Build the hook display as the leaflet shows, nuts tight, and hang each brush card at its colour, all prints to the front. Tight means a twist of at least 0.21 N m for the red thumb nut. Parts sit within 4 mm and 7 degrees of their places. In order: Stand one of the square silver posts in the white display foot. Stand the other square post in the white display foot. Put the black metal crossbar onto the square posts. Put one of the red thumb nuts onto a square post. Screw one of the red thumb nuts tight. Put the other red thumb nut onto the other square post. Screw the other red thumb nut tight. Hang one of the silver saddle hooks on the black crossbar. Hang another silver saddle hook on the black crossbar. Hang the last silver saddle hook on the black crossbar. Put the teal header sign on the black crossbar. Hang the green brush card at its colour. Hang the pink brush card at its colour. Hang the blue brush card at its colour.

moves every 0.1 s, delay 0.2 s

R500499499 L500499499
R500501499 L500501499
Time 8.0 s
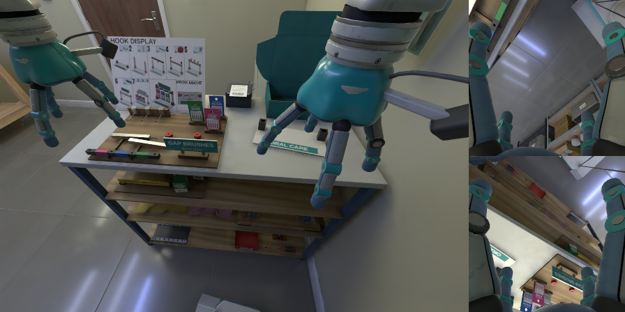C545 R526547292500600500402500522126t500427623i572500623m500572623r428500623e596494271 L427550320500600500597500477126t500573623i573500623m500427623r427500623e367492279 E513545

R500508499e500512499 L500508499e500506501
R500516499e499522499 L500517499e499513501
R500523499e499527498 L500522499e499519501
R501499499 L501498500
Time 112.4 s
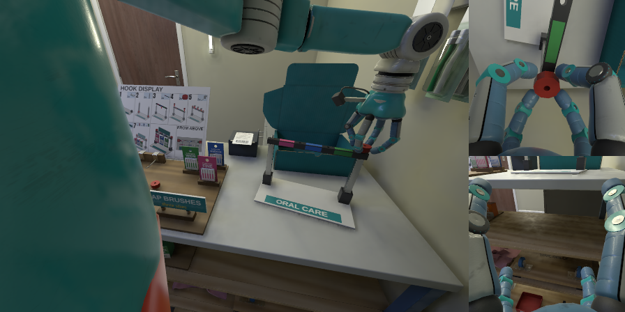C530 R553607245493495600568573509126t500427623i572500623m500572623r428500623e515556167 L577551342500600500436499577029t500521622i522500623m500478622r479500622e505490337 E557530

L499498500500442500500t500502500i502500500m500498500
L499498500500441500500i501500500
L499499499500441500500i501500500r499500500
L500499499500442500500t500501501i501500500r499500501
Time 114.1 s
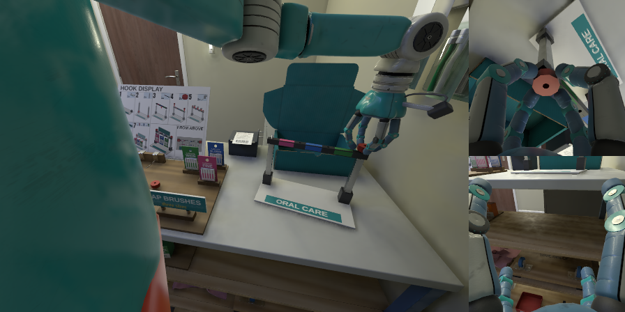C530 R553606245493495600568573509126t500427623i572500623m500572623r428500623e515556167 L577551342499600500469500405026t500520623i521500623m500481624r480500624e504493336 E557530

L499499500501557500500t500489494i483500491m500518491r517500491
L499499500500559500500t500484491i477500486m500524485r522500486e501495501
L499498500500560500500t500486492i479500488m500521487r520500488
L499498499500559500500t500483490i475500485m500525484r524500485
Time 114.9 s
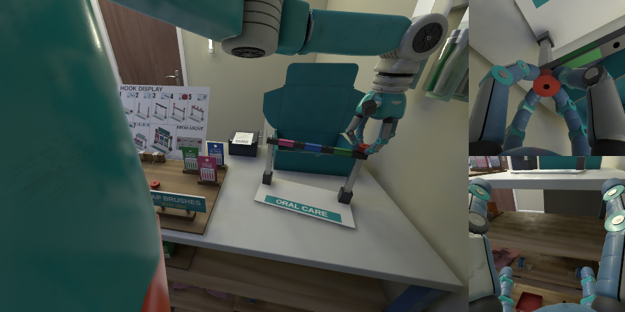C530 R553606245493495600568573509126t500427623i572500623m500572623r428500623e515556167 L577551342500600500402500521020t500518622i519500622m500484622r484500622e504491337 E557530

L498497501501559500500t500475484m500535473r534500474
L498497501500559500500
L498497501500559500500t500475483i465500473e500496501
L498497501500559500500
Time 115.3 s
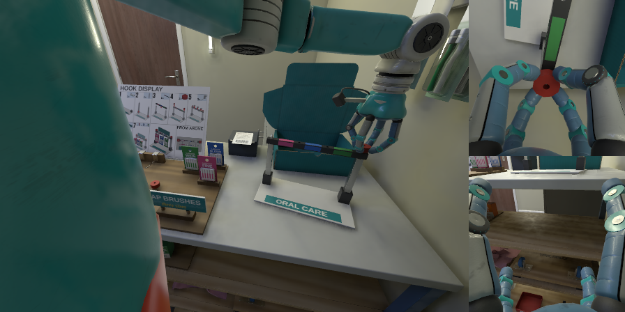C530 R553606245493495600568573509126t500427623i572500623m500572623r428500623e515556167 L577552342500600500455500589020t500517622i519500622m500484622r484500622e505490337 E557530

L498497501500559500500
L498497501501559500500
L498497501501559500500e498494502
L498497501500555500500
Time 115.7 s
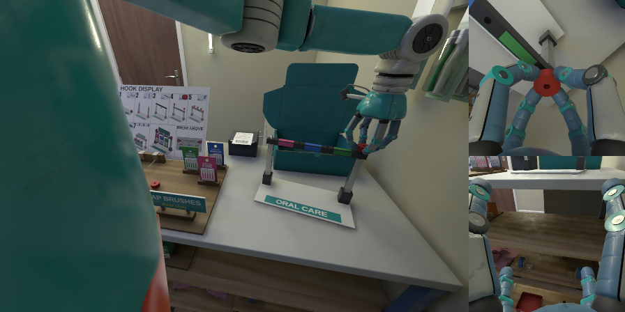C530 R553607245493495600568573509126t500427623i572500623m500572623r428500623e515556167 L577552341500600500542500591020t500518622i518500622m500485622r484500622e505490337 E557530

L498497501500535500500
hold
hold
hold
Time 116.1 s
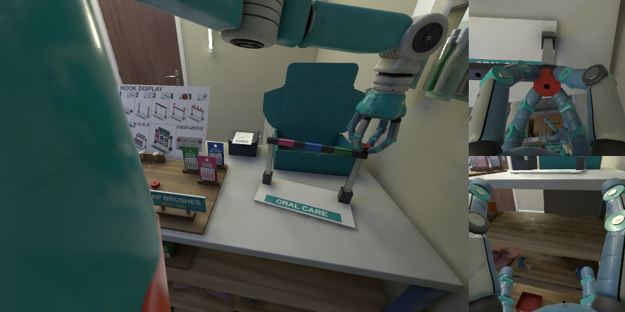C530 R553606245493495600568573509126t500427623i572500623m500572623r428500623e515556167 L576552342500600500592500538020t500518622i518500622m500485622r484500622e505488337 E557530

Lt500486493i480500489m500519489r519500489
L499497501500498500500t500499500i499500500m500501500r501500500
L499497501500495500500t500501500i501500500m500499500r499500500
L499498500500489500500t500502500i502500500m500498500r498500500
L499498500500471500500t500503499i503500499m500497499r497500499
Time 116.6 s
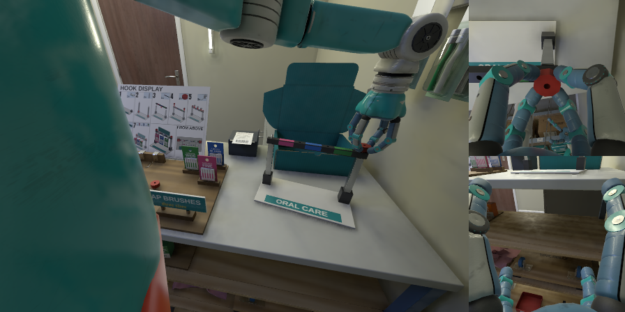C530 R553606245493495600568573509126t500427623i572500623m500572623r428500623e515556167 L577551342500600500592500540023t500519623i520500623m500483623r483500623e505488337 E557530

L499498500500452500500
L499499499500443500500t500502500i502500500
L499499499500441501500t500501500
L499499500500441500500t500499500e501499500
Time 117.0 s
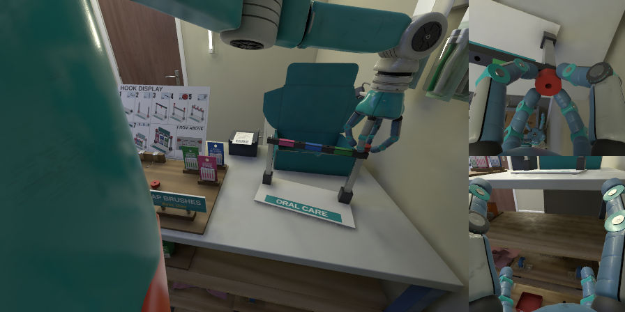C530 R553606245493495600568573509126t500427623i572500623m500572623r428500623e515556167 L577551342500600500568500573028t500522622i522500622m500481622r480500622e505489337 E557530

L500499500500441500500t500499500
L500498500500441500500r501500500
L499499499500441500500
L499498500500441500500
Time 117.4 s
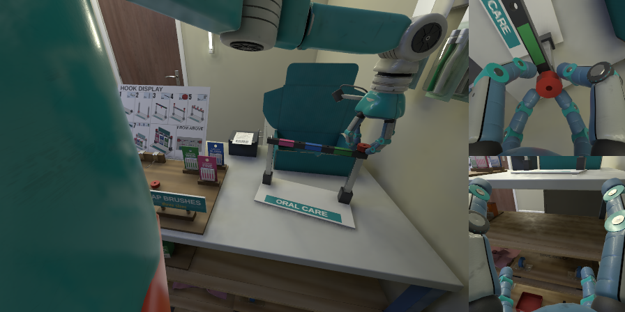C530 R553606245493495600568573509126t500427623i572500623m500572623r428500623e515556167 L577551342500600500476500597029t500522622i523500622m500480622r478500622e505489337 E557530

L499499500500441500500
L499499500500441500500e500501500
L499499499500441500500
L499498500500440500500
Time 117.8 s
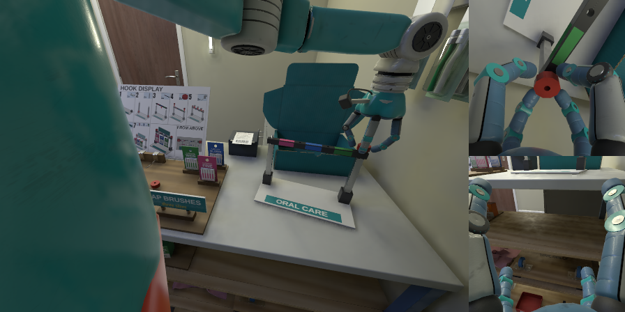C530 R553606245493495600568573509126t500427623i572500623m500572623r428500623e515556167 L577551342500600500415499552030t500522622i523500622m500479622r479500622e505491337 E557530

L499499500500441500500
L499499500500441500500m500502500
L499499499500441500500e500500500
L499499500500441500500m500498500r498500500
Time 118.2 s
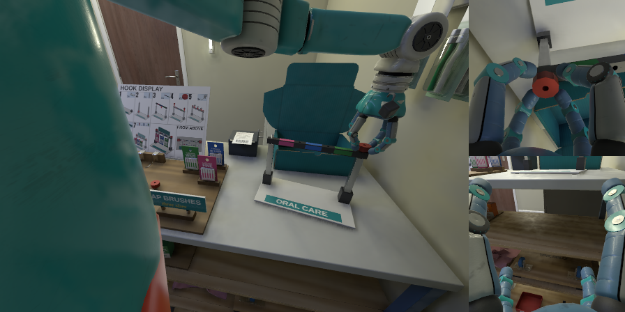C530 R553606245493495600568573509126t500427623i572500623m500572623r428500623e515556167 L576551342499600500410500457030t500522622i523500622m500479622r479500622e505492336 E557530

L500498500500445500500t500501500i501500500m500497500r497500500
L499499499500466500500
L499499500500488500500m500498500
Lt500501501m500498501r499500501
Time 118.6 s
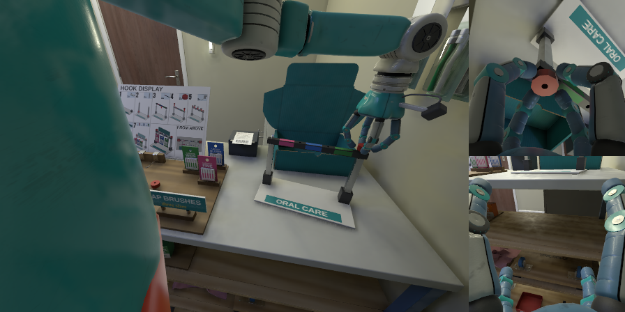C530 R553606245493495600568573509126t500427623i572500623m500572623r428500623e515556167 L577551342499600500470500404031t500523622i523500622m500478622r477500622e505493336 E557530

Lt500501501i501500501r499500501
L500498499
Lt500501500
hold
L500499499
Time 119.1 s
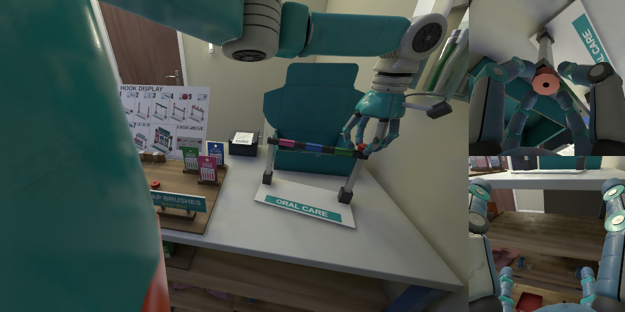C530 R553606245493495600568573509126t500427623i572500623m500572623r428500623e515556167 L577551342499600500474500403035t500524623i525500623m500476623r475500623e505493336 E557530

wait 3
Lt500495500i494500500m500506500r505500500
L499498500500501499500
L499498500500504499500t500495500i494500500m500506500r505500500
L499499500500510500500t500495500i495500500m500505500r505500500
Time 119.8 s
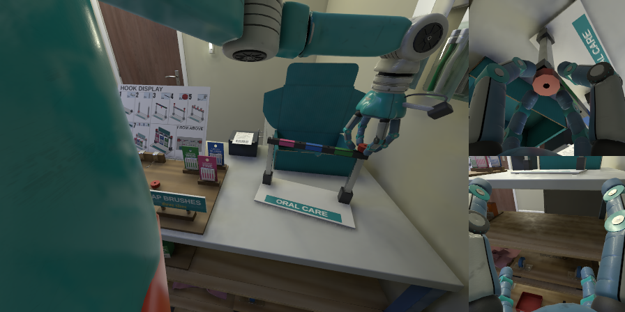C530 R553606245493495600568573509126t500427623i572500623m500572623r428500623e515556167 L577551342500600500474500404029t500521623i521500624m500479624r478500623e505493336 E557530

L500499500500529500500t500491496i485500493m500514493r514500494
L500499500500548500500t500484491i476500486m500523486r522500487
L499499500500557500500r521500487
L499498500501559500500
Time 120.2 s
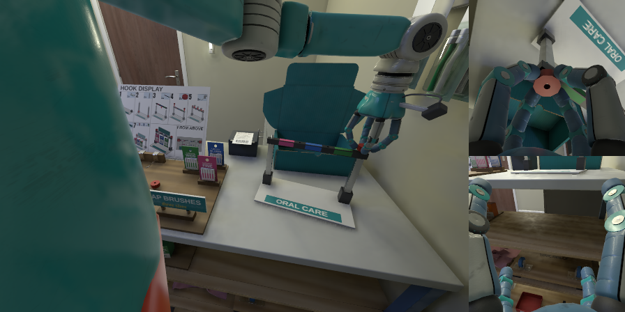C530 R553606245493495600568573509126t500427623i572500623m500572623r428500623e515556167 L577551342500600500437500422022t500519623i518500623m500483623r483500623e505493336 E557530

L499497500501559500500t500484491i476500485m500523486r522500487e500495501
L499497500500560500500t500483490i474500483m500524484r523500485
L499498500500559500500t500481489i472500481m500527482r526500483
L498497500500558500500t500478487i469500478m500530479r529500480
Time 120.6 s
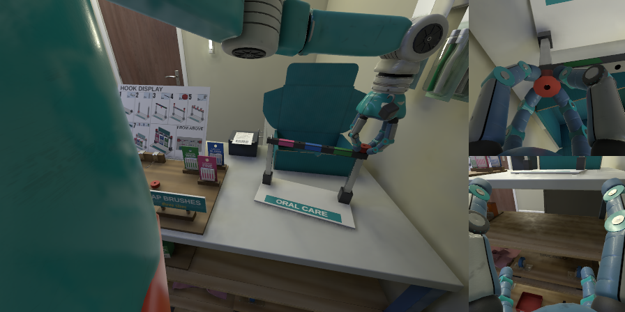C530 R553606245493495600568573509126t500427623i572500623m500572623r428500623e515556167 L577552342500600500401500489021t500518622i518500623m500483622r483500622e505492336 E557530

L498497500500559500500t500476484i466500474m500533475r532500476
L499497500500559500500t500475483i465500472m500534473r533500474e500494501
L499497500500558500500
L498497501500559500500
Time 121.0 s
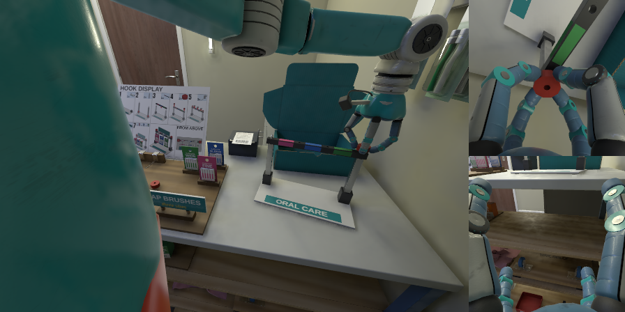C530 R553606245493495600568573509126t500427623i572500623m500572623r428500623e515556167 L577552342500600500437500577020t500518622i517500622m500484622r484500622e505490337 E557530

L498497500500558499500r533500475
L499497500501559499500
L499497501501559500500
L499497500501559500500e502496500
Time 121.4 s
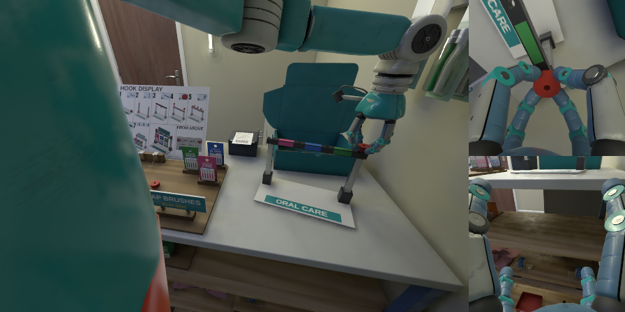C530 R553606245493495600568573509126t500427623i572500623m500572623r428500623e515556167 L577552342500600500509500600020t500517622i517500622m500484622r484500622e505490337 E557530

L499497500500559500500
L499497500500555500500
L499497500500534500500
hold
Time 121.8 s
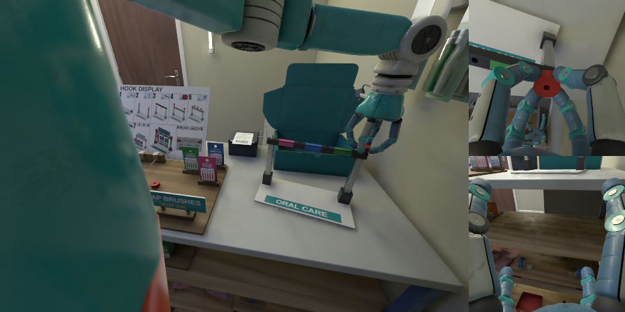C530 R553607245493495600568573509126t500427623i572500623m500572623r428500623e515556167 L577552342500600500587500549020t500517622i517500622m500484622r484500622e505489337 E557530

L499497500500502500500t500480488i471500480m500528481r527500482
Lt500483490i474500483m500525484r524500485
hold
Lt500485492i478500487m500521488r520500489
Lt500495498i492500497m500508497r507500497
L499497499501499500500t500501500i501500500m500499500r499500500
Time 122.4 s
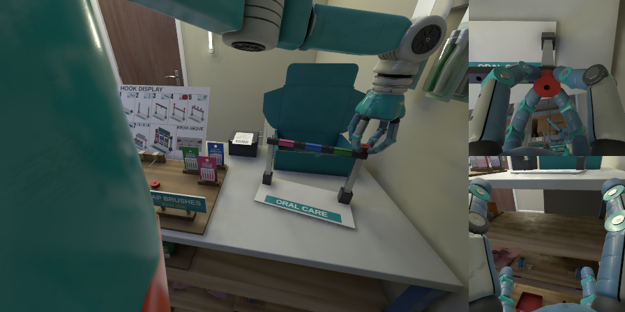C530 R553607245493495600568573509126t500427623i572500623m500572623r428500623e515556167 L577552342499600500592501539021t500518622i518500623m500484622r483500622e505489337 E557530

L499497499501496500500t500502500i502500500m500498500r498500500
L499498500500489500500t500503500i503500500m500497500r497500500
L499498500500471500500m500497499
L499499499500452500500i502500500r498500500e501499500
L500499499500443500500
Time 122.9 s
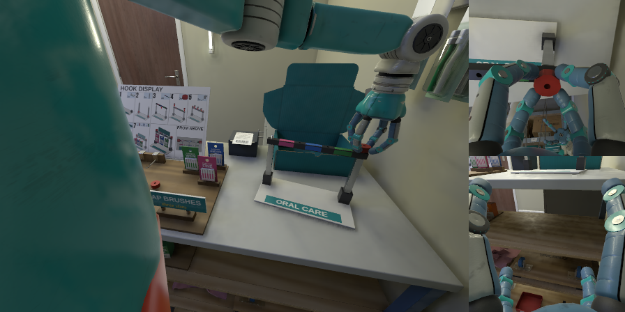C530 R553607245493495600568573509126t500427623i572500623m500572623r428500623e515556167 L577552342500600500589500546027t500521623i520500623m500481623r480500622e505489337 E557530

L500499500500441500500
L499500499500441500500i502500500m500498501r499500500
L499499499500441500500t500501500r498500500
L500498500500441500500m500498501e499499500
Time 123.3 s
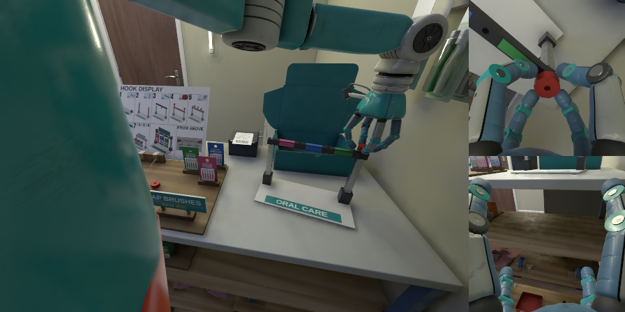C530 R553607245493495600568573509126t500427623i572500623m500572623r428500623e515556167 L577552342499600500518500598030t500522623i522500623m500479622r478500622e505490337 E557530

L500499500500441500500m500499500
L499498500500441500500
L499499499500441500500i501500500m500499500
L499499500500440500500t500501500r499500500
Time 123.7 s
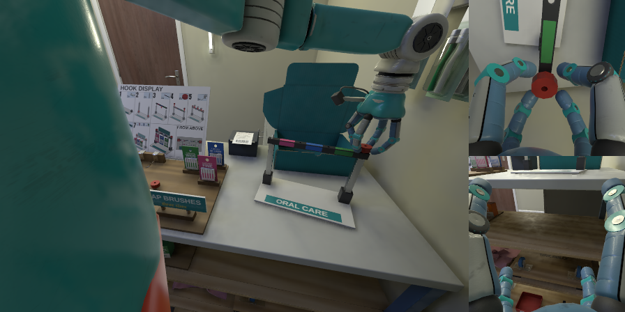C530 R554606245493495600568573509126t500427623i572500623m500572623r428500623e515556167 L577551342499600500436499576033t500523623i524500623m500477623r477500623e505490337 E557530

L500499500500441500500
L500499500500441500500
L499499499500441500500t500501501r499500501e500500500
L499498499500441500500
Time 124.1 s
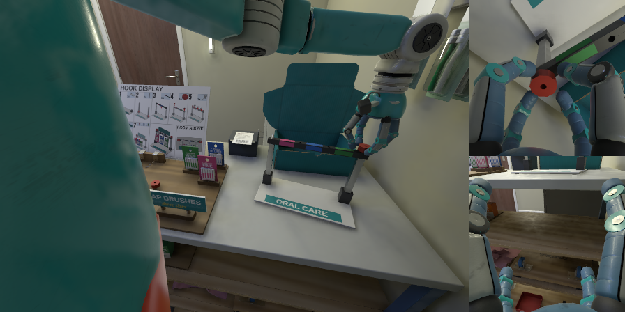C530 R553606245493495600568573509126t500427623i572500623m500572623r428500623e515556167 L577551342500600500400500508034t500524623i524500623m500476623r476500623e505491336 E557530

L500498500500441500500m500499500
L500499500500441500500
L499499500500445500500
L499499500500465500500
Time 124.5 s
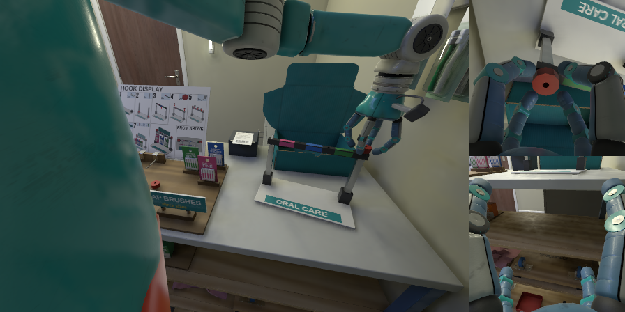C530 R553607245493495600568573509126t500427623i572500623m500572623r428500623e515556167 L577552342500600500439500421036t500525623i524500623m500476623r475500623e505493336 E557530

hold
L500498499500498500500
hold
hold
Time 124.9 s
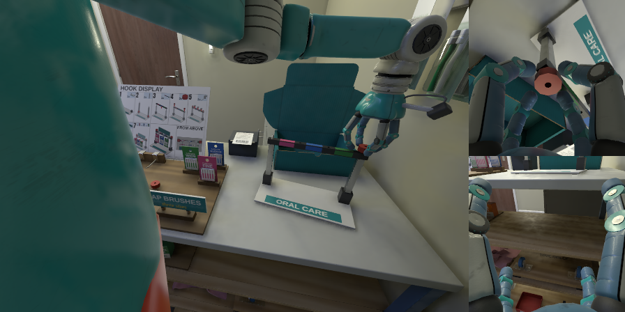C530 R553607245493495600568573509126t500427623i572500623m500572623r428500623e515556167 L577552342500600500476500403036t500525624i524500623m500475623r475500623e505494335 E557530

hold
hold
L499499500
hold
hold
L499499500
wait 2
Lt500494500i495500500m500504500r506500500
L499498499500502500500
L499498499500505500500t500494500i495500500m500504501r506500500
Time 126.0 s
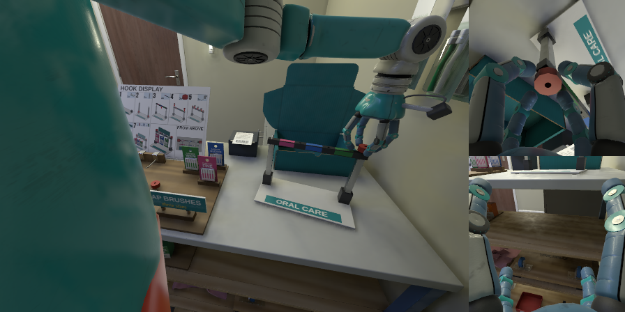C530 R553607245493495600568573509126t500427623i572500623m500572623r428500623e515556167 L577552342499600500477500403036t500525624i524500623m500475623r475500624e505494335 E557530

L500499500500510500500t500495499i494500499m500504500r505500499
L500499500500529500500t500499500i498500500m500505500
L499499500500548499500t500494497i492500497m500507497r508500497e500495503
L499499500500556499500t500485492i481500490m500518490r520500489
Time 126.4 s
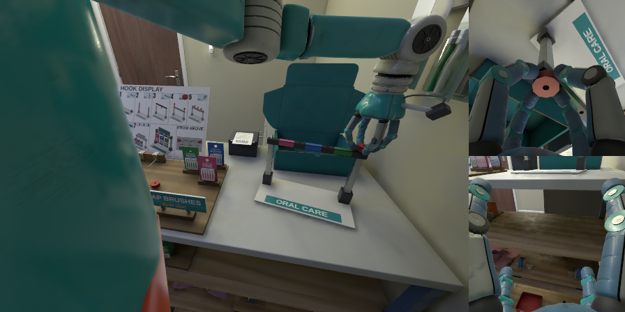C530 R553607245493495600568573509126t500427623i572500623m500572623r428500623e515556167 L577552342499600500463500407026t500519624i519500623m500480623r481500623e505493335 E557530

L499498500500558500500t500482490i477500487m500522487r523500487
L500498500500560500500t500484492i479500488m500520489r520500489
L500498500501559500500i478500488
L499497500501559499500
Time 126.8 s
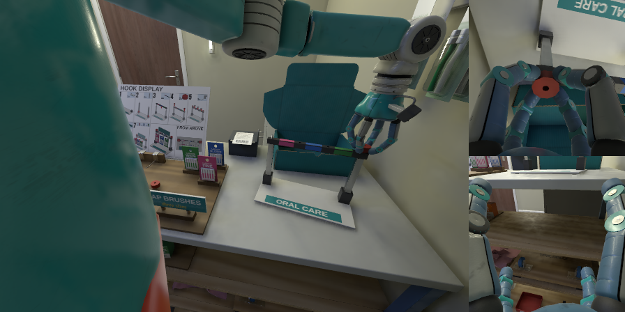C530 R553606245493495600568573509126t500427623i572500623m500572623r428500623e515556167 L577552342499600500406499465022t500517623i519500623m500482622r484500622e505492336 E557530

L499497500500559500500e501495501
L499498500500560500500
L499498499500560500500
L499498499500559500500
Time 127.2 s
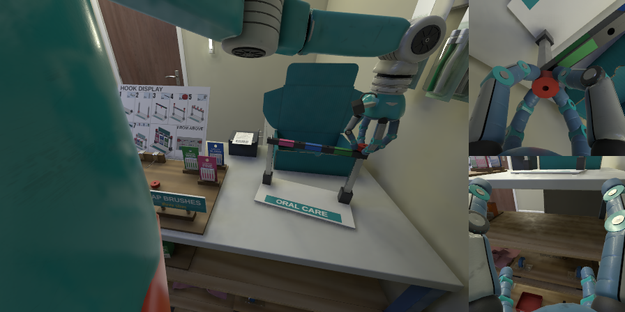C530 R553606245493495600568573509126t500427623i572500623m500572623r428500623e515556167 L577552342500600500409500541022t500517623i519500623m500482622r484500622e505491336 E557530

L499498500500559500500t500486492i479500488m500518490r518500490
L499498500500559500500t500484491i477500486m501521488r520500488e499494501
L499498500500559500500t500485492i478500488m501519490r519500490
L499498500501560500500t500483490i475500485m501523487r522500487
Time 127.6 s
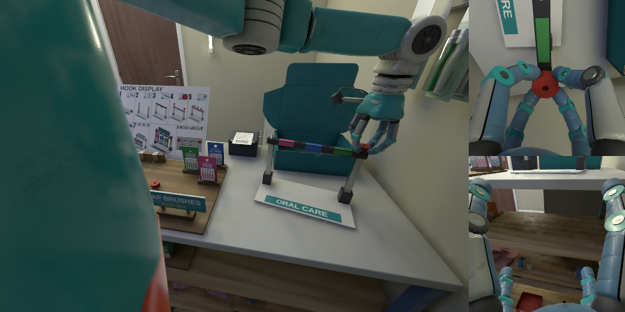C530 R553606245493495600568573509126t500427623i572500623m500572623r428500623e515556167 L577552342500600500474500597022t500517623i518500623m500482622r484500622e505490336 E557530

L498498500501559500500t500481489i472500483m501525485r525500485
L498498500500559500500t500480488i471500481m501527483r526500483
L498498500500555500500m501526483
L498498501500534500500m501526483
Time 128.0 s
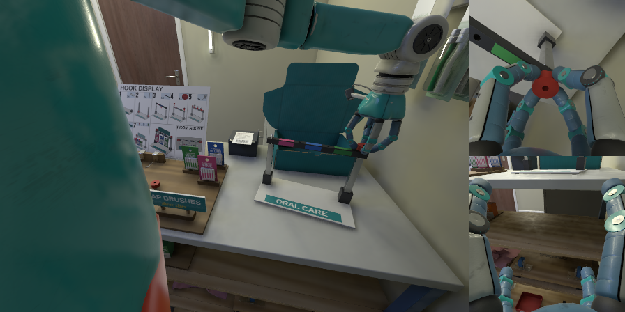C530 R553606245493495600568573509126t500427623i572500623m500572623r428500623e515556167 L577552342500600500559500581021t500517623i518500623m500482622r484500622e505489336 E557530

L498498501500513500500m501526484r525500484
hold
Li471500480m501527483r526500483
Lt500484491i477500486m501521488r520500488
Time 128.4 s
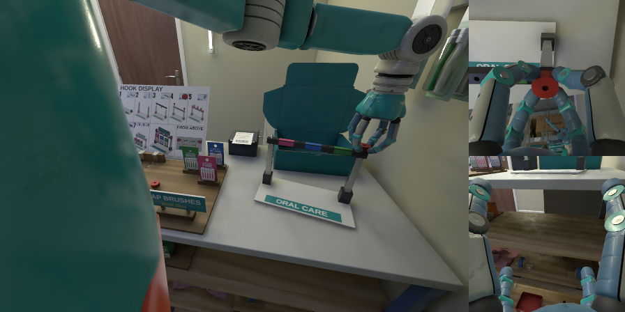C530 R553606245493495600568573509126t500427623i572500623m500572623r428500623e515556167 L577552342500600500592500539021t500517623i518500623m500482622r484500622e505489337 E557530

Lt500494498i491500497m500508497r507500497
L498498501501498500500t500501500i501500500m500499500r499500500
L499498501501495500500t500502500i502500500m500498500r498500500
L499498500500489500500t500503500i503500500m500497500r498500500
L499498500500470500500t500503500i504500500m500497500r497500500e500498500
L499499500500451500500t500504500i504500500m500496500r495500500
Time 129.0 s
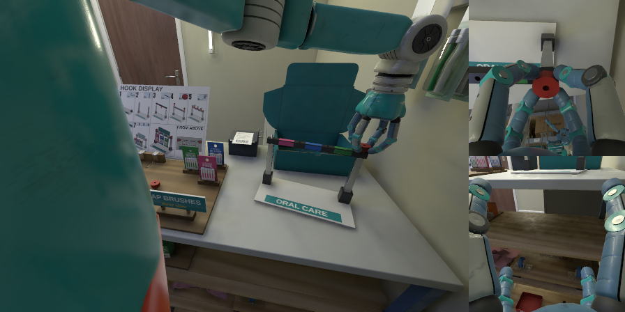C530 R553606245493495600568573509126t500427623i572500623m500572623r428500623e515556167 L577552342500600500591500542026t500519623i520500623m500480623r482500623e505489337 E557530

L499499500500443500500t500504500m500497500r494500500
L499500499500441500500r496500500
L500499499500441500500r498500500
L500498499500441500500e502500499
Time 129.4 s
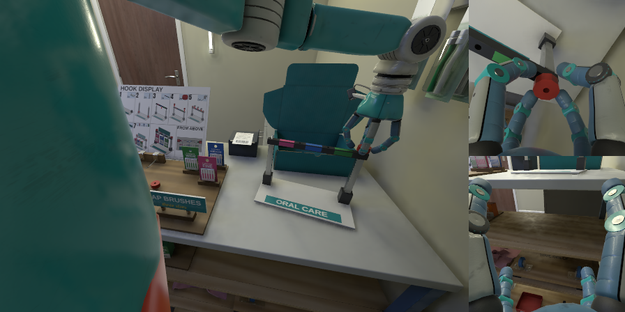C530 R553607245493495600568573509126t500427623i572500623m500572623r428500623e515556167 L577552343500600500549500587034t500523623i524500623m500476623r477500623e505489337 E557530

L499498499500441500500
L499498500500440500500
L499499500500441500500
L499499499500441500500
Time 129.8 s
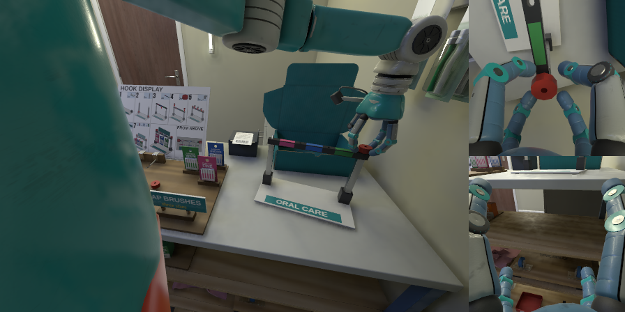C530 R553607245493495600568573509126t500427623i572500623m500572623r428500623e515556167 L577552342499600501463499593036t500525623i524500623m500475623r475500623e505490336 E557530

L499499499500441500500e498499501
L500499499500441500500
L500498500500441500500
L499499500500441500500
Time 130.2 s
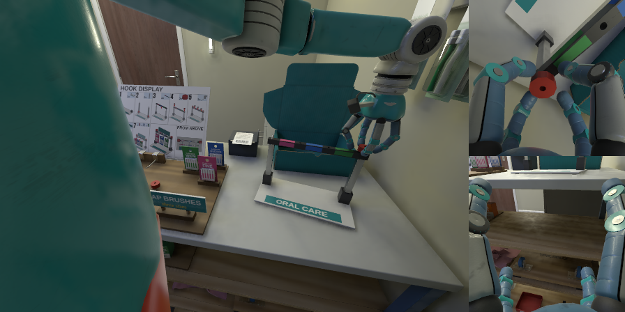C530 R553606245493495600568573509126t500427623i572500623m500572623r428500623e515556167 L577552342499600500404499530036t500525623i524500623m500475623r475500623e505491336 E557530

L499499500500440500500
L499499499500441500500
L499498499500441500500
L499499500500445500500e499501500
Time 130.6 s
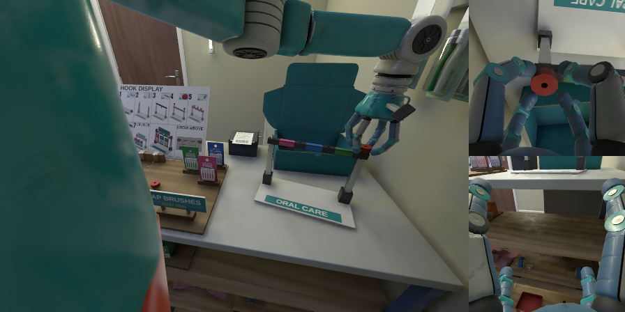C530 R553606245493495600568573509126t500427623i572500623m500572623r428500623e515556167 L577552342499600500417499445036t500525623i524500623m500475623r475500623e505492336 E557530

L500499500500465500500
hold
hold
hold
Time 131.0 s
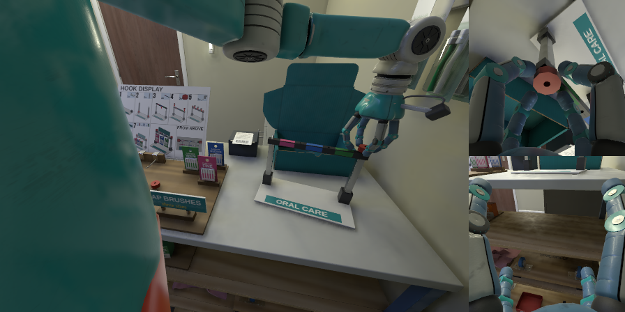C530 R553607245493495600568573509126t500427623i572500623m500572623r428500623e515556167 L577552343499600500477500403036t500525623i524500623m500475623r475500623e505493335 E557530

Lt500495500i495500500m500504500r504500500
L499499499500501500500
L499499499500504500500t500495500i495500500r504500500
L499499500500510500500t500495500i495500500m500504500r505500500
L499498500500527499500t500500499i500500499m500504501
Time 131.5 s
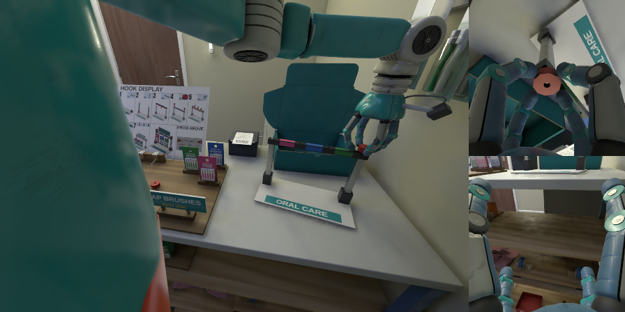C530 R553607245493495600568573509126t500427623i572500623m500572623r428500623e515556167 L577552342499600500476500403029t500521623i521500623m500478623r478500623e505493336 E557530

L499498500500544499500i501500499m500504500r505500500
L499499500500553500500t500493497i491500496m500507497r507500497
L500498500501554500500t500481492i475500488m500520488r521500488
L500498499501554500500t500473484i464500475m500531476r531500476
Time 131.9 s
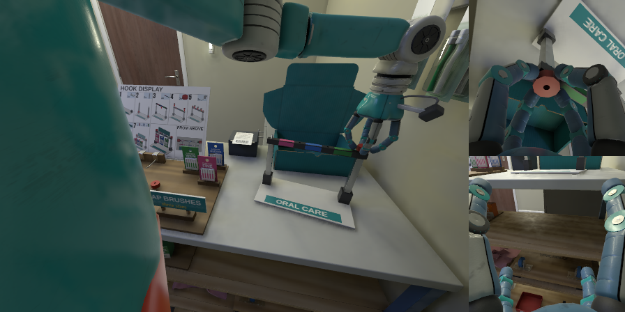C530 R553607245493495600568573509126t500427623i572500623m500572623r428500623e515556167 L577552342500600500442500419026t500521623i521500623m500481624r482500623e505493336 E557530

L499498500500554500500t500472482i462500472m500533474r534500473e500496501
L499498500500554500500t500475484i466500476m500530478r530500477
L499497501500553500500t500480489i472500483m500523486r524500485
L499497500500554500500t500478487i469500480m500526483r527500482
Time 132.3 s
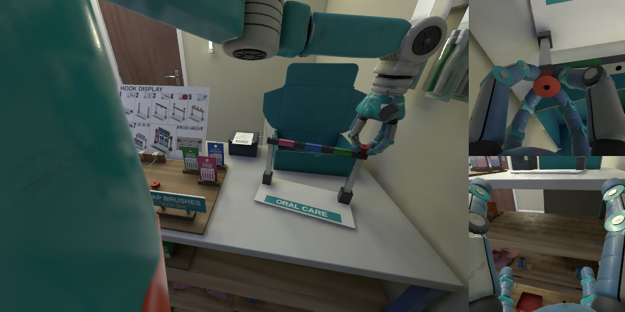C530 R553607245493495600568573509126t500427623i572500623m500572623r428500623e515556167 L577552342499600500401499487020t500518623i518500622m500484621r484500621e505492336 E557530

L498498500500553500500t500475484i466500476m500529479r530500478e498494502
L498498501500554499500i465500475m500530478r531500477
L498498501500551500500
L498498501501532500500
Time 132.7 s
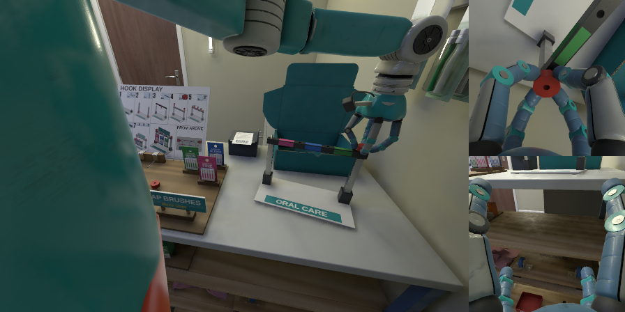C530 R553606245493495600568573509126t500427623i572500623m500572623r428500623e515556167 L577552342500600500428500569020t500517623i518500622m500484621r484500622e505490336 E557530

L498499501501511500500t500475484
hold
L498499500500500500500
L498499501500503500500
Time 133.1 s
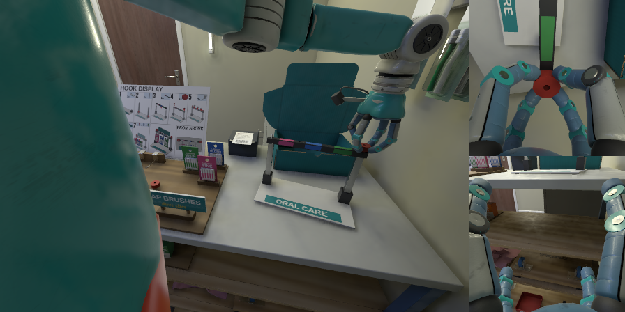C530 R553606245493495600568573509126t500427623i572500623m500572623r428500623e515556167 L577552342500600500460500591020t500517623i518500622m500484621r484500622e505490336 E557530

L497499501500518500500
L498499501500533500500
L498499501500541500500
L497499501500543500500
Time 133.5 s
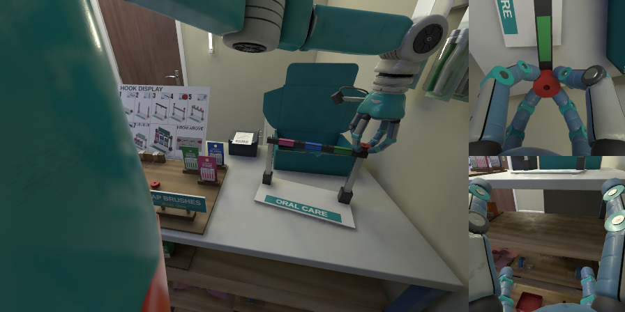C530 R553606245493495600568573509126t500427623i572500623m500572623r428500623e515556167 L577552342500600500477500597020t500517623i518500622m500484621r484500622e505490336 E557530

L497499501500544500500
L498499501500540500500
L498499501501525500500
Lt500474483m499529479
